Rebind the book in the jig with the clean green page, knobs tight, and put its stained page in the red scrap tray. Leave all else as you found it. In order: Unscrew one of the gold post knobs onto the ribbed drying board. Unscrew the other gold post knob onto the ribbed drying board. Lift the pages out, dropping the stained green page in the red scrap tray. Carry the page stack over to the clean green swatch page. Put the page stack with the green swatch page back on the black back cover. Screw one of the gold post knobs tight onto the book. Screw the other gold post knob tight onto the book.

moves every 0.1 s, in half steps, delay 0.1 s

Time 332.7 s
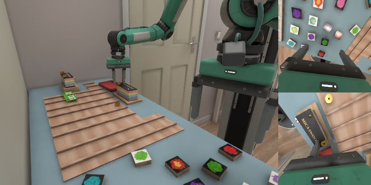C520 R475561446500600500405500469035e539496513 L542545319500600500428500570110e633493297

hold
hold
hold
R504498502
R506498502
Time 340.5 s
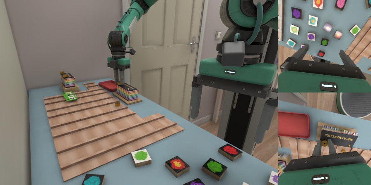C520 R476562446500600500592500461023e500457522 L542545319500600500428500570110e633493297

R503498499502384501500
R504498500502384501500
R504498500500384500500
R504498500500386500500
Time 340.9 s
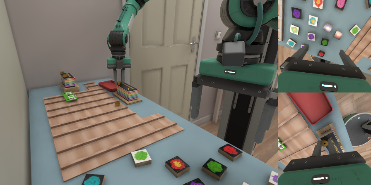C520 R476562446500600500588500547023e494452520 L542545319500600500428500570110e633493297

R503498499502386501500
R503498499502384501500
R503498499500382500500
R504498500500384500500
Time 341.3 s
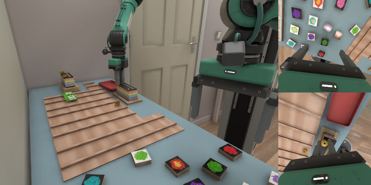C520 R476562446500600500522500597023e491449518 L542545319500600500428500570110e633493297

R504498500502384501500
R504498500502384501500
R503498499500394500500
R503498499500434500500
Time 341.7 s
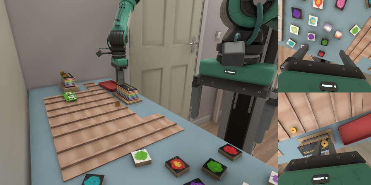C520 R476561447500600500440500580023e489447517 L542545319500600500428500570110e633493297

R503498499500474500500
hold
R504498500
R504498500500510500512
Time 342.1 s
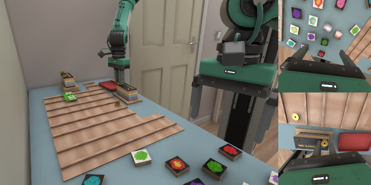C520 R476561447500600500425500566023e489446517 L542545319500600500428500570110e633493297

R504498500500550500500e509514504
R503498499500594500500
R502498501500614500500
R500498500497616501500
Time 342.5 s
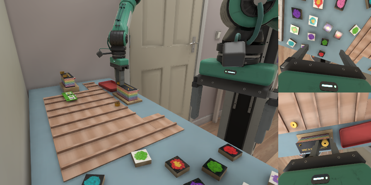C520 R476561446500600500463500593035e491449518 L542545319500600500428500570110e633493297

R502498501499616502500
R502498501500614500500
R502498501500614500500
R502496501500614500500
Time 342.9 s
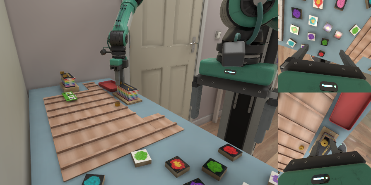C520 R476562446500600500547500588035e493451519 L542545319500600500428500570110e633493297

R503498499499616502500
R503498499499614502500
R502498501498614499500e522524509
R502498501498616499500
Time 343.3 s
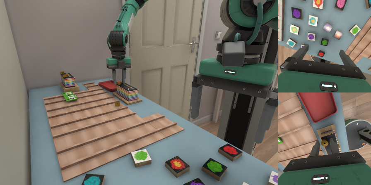C520 R476561446500600500598500521035e497455521 L542545319500600500428500570110e633493297

R504498502500616500500
R503498499500614500500
R503498499499616502500
R502498501499616502500e546548508
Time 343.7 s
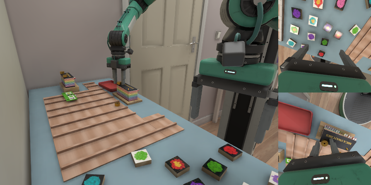C520 R476562446500600500579500438035e503461523 L542545319500600500428500570110e633493297

R504498502500616500500
R504498502500614500500
R502498501500616500500
R502500501500616500500
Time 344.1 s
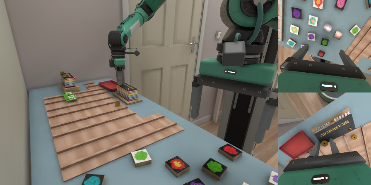C520 R476561446500600500503500400035e516473523 L542545319500600500428500570110e633493297

R503498499499616502500
R503498499499614502500
R504498502500614500500
R504498502500606500500
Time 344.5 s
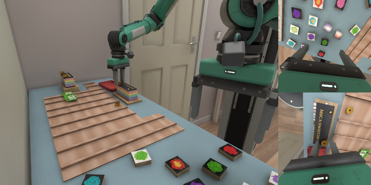C520 R476561446501600500425500433035e531488519 L542545319500600500428500570110e633493297

R503498499502568501500e536538476
hold
hold
R502500501499500502500
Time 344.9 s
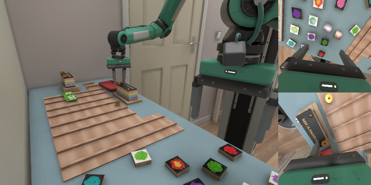C520 R476561446501600500405501469035e535493516 L542545319500600500428500570110e633493297

hold
hold
R503496499500450500486
R503496499500402500500
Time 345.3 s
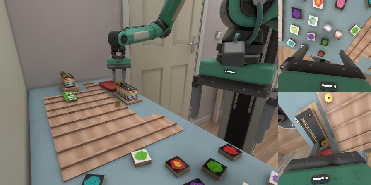C520 R476562446500600500406500465031e534490517 L542545319500600500428500570110e633493297

R502498501500384500500
R502498501500384500500
R502496501502384501500
R503496499502386501500
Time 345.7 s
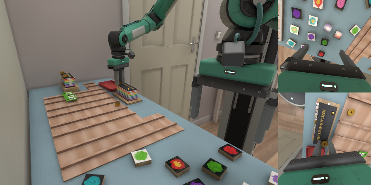C520 R476562446500600500466500406023e519476523 L542545320500600500428500570110e633493297

R503496499500384500500
R502496501501386498500
R502496501502386501500
R503496499502386501500
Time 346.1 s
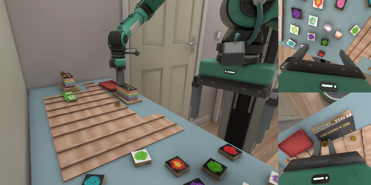C520 R476562446500600500550500413023e506464523 L542545319500600500428500570110e633493297

R503496499500384500500
R503496499500386500500
R504496500502384501500
R504496500502386501500
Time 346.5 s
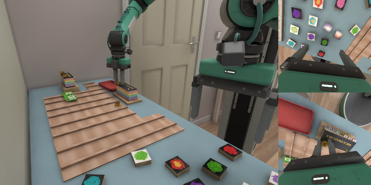C520 R476562446500600500598500482023e498455521 L542545320500600500428500570110e633493297

R504498500500384500500
R503498499500386500500
R503498499502386501500
R505498498502384501500
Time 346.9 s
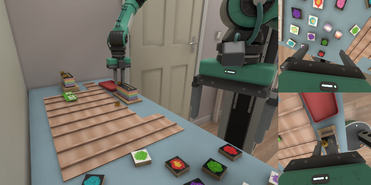C520 R476562446500600500577500564023e493451519 L542545320500600500428500570110e633493297

R505498498500386500500
R504498500500386500500
R504498500500384500500
R504498500502382501500
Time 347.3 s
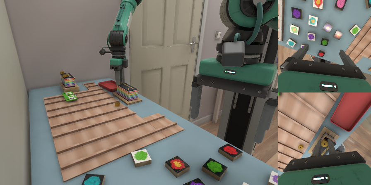C520 R476562446500600500500500600023e491448518 L542545319500600500428500570110e633493297

R504498500502386501500
R504498500502392501500
R504498500500434500500
R504498500500476500500
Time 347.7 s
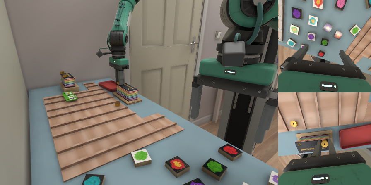C520 R476561446500600500428500569023e489446517 L542545319500600500428500570110e633493297

hold
hold
R504498500500546500512
R504496500500592500500
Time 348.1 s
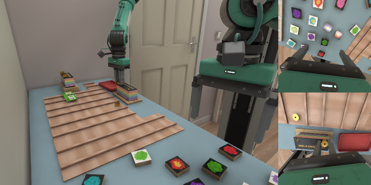C520 R476562446500600500428500569027e489447517 L542545319500600500428500570110e633493297

R502496501500608500500e512514507
R502498501498608499500
R502498501498606499500
R500496500500608500500
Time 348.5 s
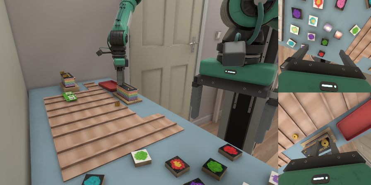C520 R476561446500600500500500600034e492449518 L542545319500600500428500570110e633492297

R502496501500608500500
R502498501500608500500
R503498499499606502500
R503498499499606502500
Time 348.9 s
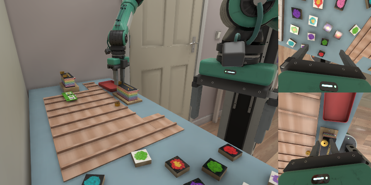C520 R476561446500600500573500569034e494451519 L542545319500600500428500570110e633492297

R504498502500608500500
R502496501500606500500e520524508
R500496500500606500500
R502498501500606500500
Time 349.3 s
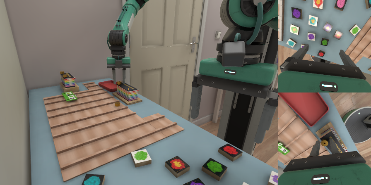C520 R476561446500600500600500495034e498455521 L542545319500600500428500570110e633493297

R502498501499608502500
R504498500499608502500
R504496500500608500500
R502496501500602500500e541544506
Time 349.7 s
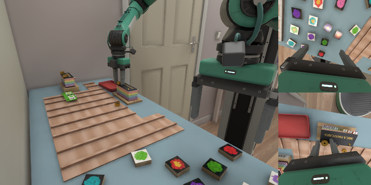C520 R476561446500600500565500424034e504462523 L542545319500600500428500570110e633493297

R502498501500562500500
R502498501499520502500
hold
R503498499500500500500
